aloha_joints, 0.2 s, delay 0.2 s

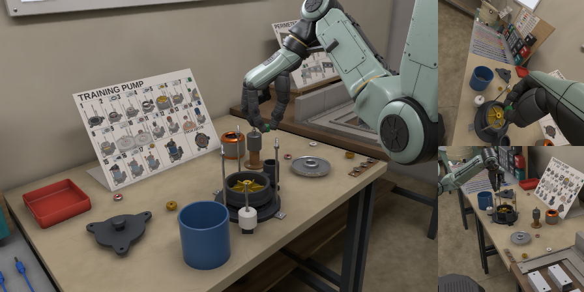R joints 18 -1 124 40 -111 -62, 437 14 231, -1 1 -100, 47 88 1, 7, tips 18 42 149, 31 67 150, 7 69 150, -14 52 67. Torso joints 820. Base. Camera -148 509 516, 78 -48 -40, -55 -83 -6
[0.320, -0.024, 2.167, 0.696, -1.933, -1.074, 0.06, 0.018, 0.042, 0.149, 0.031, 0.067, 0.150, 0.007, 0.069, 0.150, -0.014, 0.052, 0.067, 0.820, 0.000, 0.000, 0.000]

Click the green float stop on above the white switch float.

[0.132, -0.075, 2.094, 0.715, -1.909, -1.211, 0.00, 0.021, 0.059, 0.144, 0.029, 0.058, 0.147, 0.007, 0.062, 0.146, -0.014, 0.052, 0.067, 0.820, 0.000, 0.000, 0.000]
